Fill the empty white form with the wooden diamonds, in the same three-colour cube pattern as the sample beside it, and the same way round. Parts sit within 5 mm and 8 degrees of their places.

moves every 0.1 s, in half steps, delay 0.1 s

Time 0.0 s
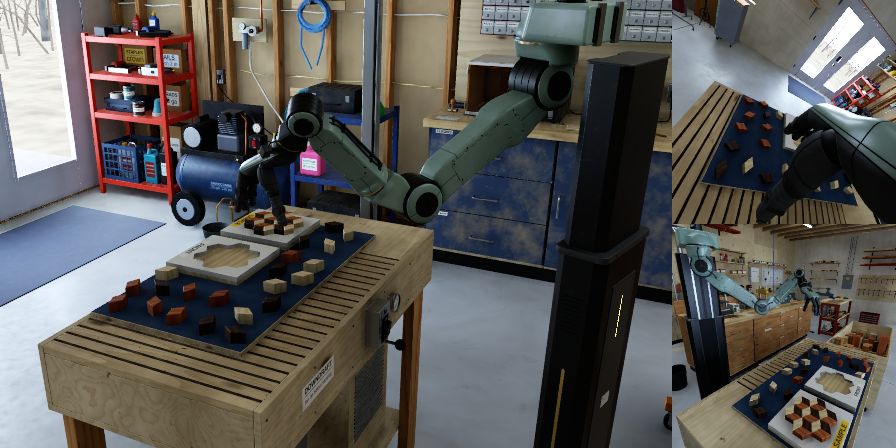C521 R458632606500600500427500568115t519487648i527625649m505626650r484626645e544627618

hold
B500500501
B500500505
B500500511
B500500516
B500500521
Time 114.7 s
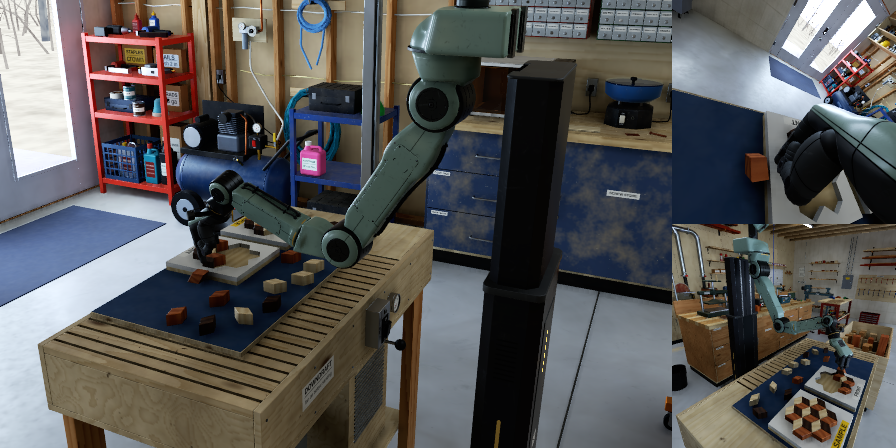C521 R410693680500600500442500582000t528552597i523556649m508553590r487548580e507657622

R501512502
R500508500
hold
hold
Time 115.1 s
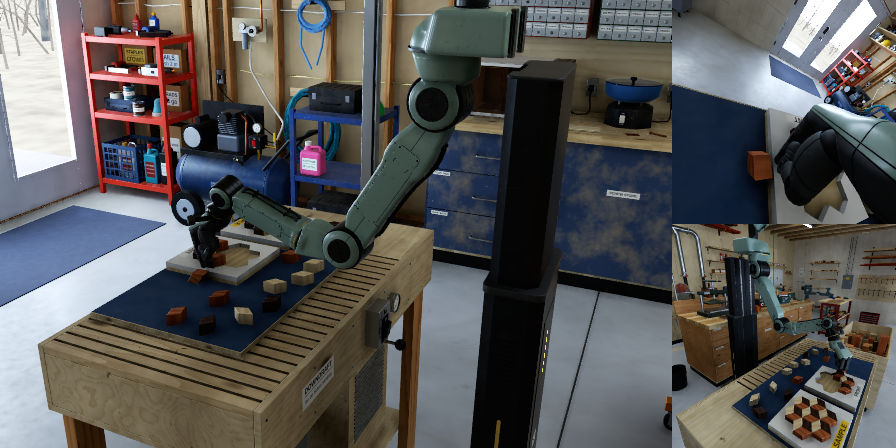C521 R410695680500600500442500582000t528552597i523556649m508553590r487548580e507657621

hold
R500500496
R498500494
R497500492
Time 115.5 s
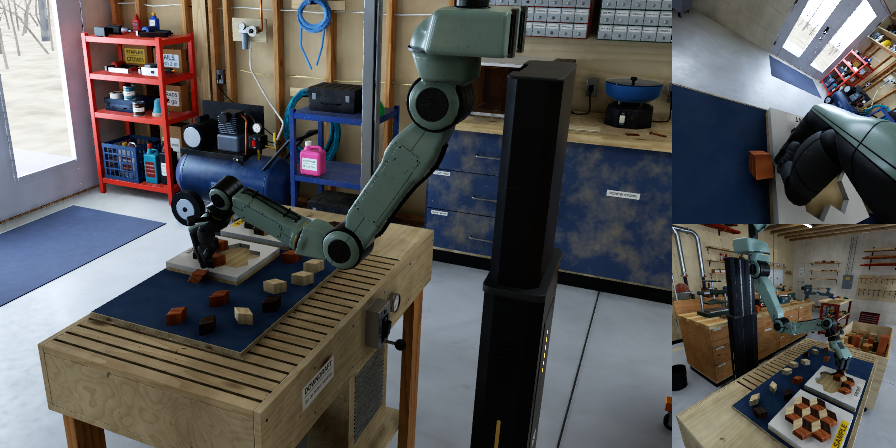C521 R410695679500600500442500582000t528552597i523556649m508553590r487548580e507657621

R497500492
R496502490
R496504490
R496508490i499502501
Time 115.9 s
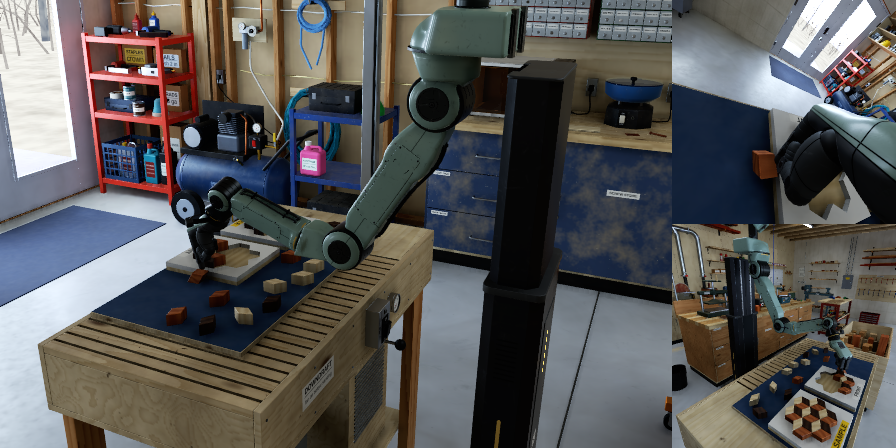C521 R410696678500600500442500582000t528552597i523557649m508553590r487548580e507657620

R496512490i499503501
R495514489
R494514487i500501500
R493514485
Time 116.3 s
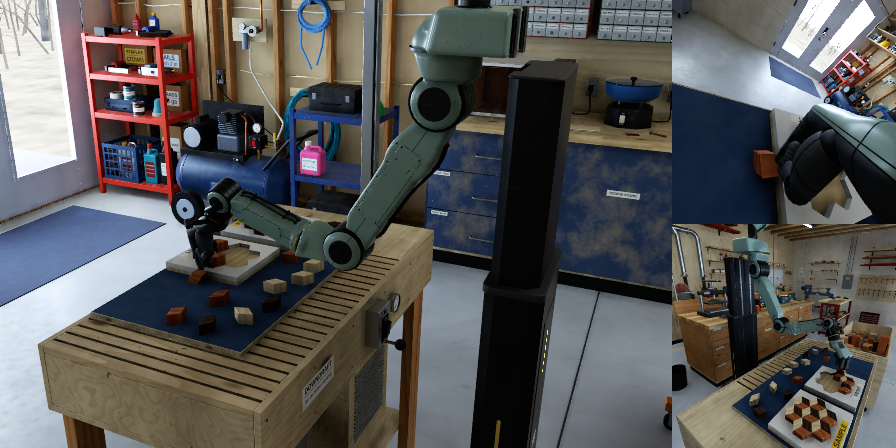C521 R409696677500600500442499582000t528553597i523558649m508553590r487548580e507657620

R492510484
R493504481i500502501
R494500480
R495494484
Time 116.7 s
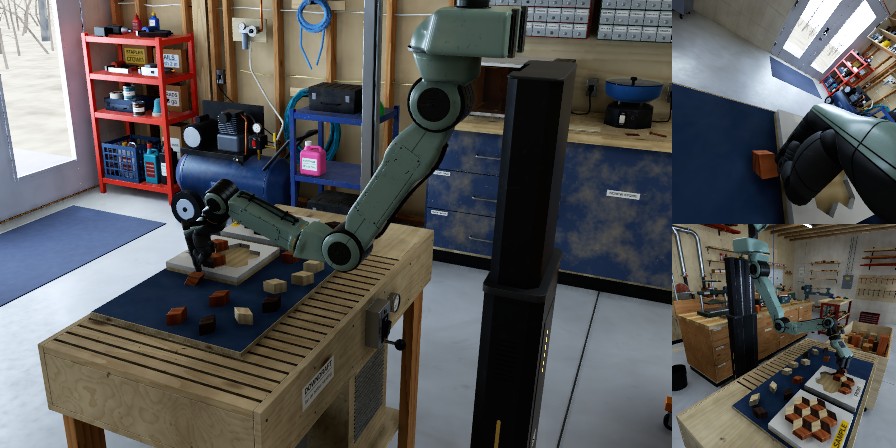C521 R408696673500600500442500582000t528553597i523559649m508553590r487548580e507657619

R496492486i499500500
R494490487
R493492485i500499500
R495492484
